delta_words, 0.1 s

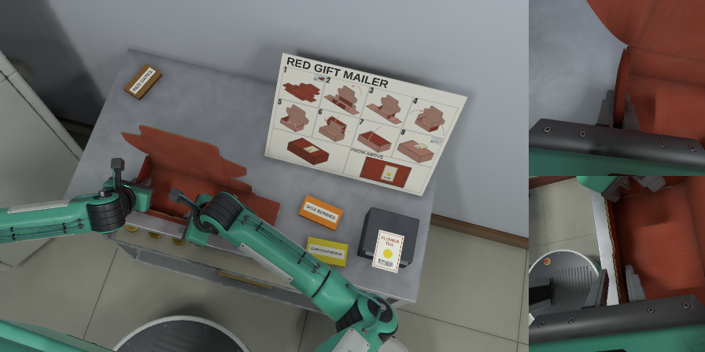R -184 1226 325, -48 87 12, 27 2 96, 26. L -299 1236 441, 18 76 62, 96 1 -28, 9. Base. Camera 1263, 1 94 35, 100 -1 0

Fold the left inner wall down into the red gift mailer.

R right 2 up 5 near 1 tipaway 0 L right 1 up 3 away 1 tipaway 2 ccw 1 tipright 1 close 9 B500500500
